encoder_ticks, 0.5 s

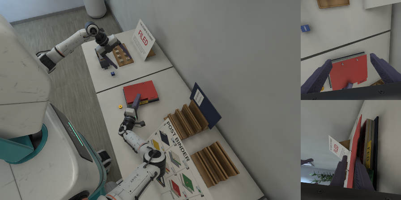R joints 55 -3 -121 71 -43 -60 32, 506 184 55, 81 58 -13, -6 -14 -99, 20. L joints 40 58 -24 86 -102 84 -99, 551 394 186, 35 -30 -89, 86 -27 43, 102. Torso joints 388. Base. Camera 233 -268 887, 33 40 -86, 76 -65 -1
2672,2013,666,2855,1562,1370,2406,20,2503,2711,1780,3028,884,3003,919,102,388,0,0,2048

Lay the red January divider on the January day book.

2717,2037,694,2941,1704,1402,2300,20,2503,2711,1780,3028,884,3003,919,102,388,0,0,2048
